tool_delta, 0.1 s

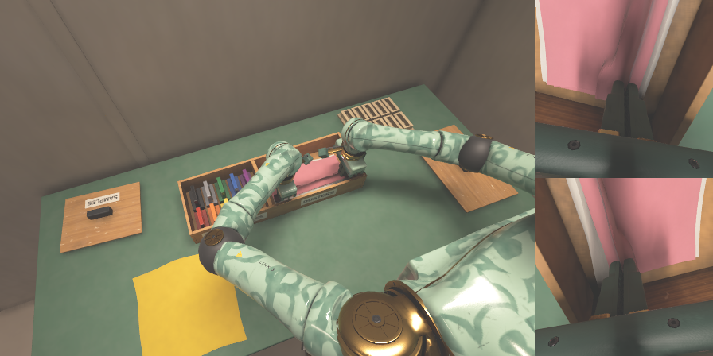R 210 829 552, -3 99 10, -34 -11 94, 3. L 9 832 479, -4 100 9, 33 10 -94, 2. Base. Camera 870, -3 84 54, 100 4 0

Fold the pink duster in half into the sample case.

R500500499500500500499 L500500499499500500498 B500500500
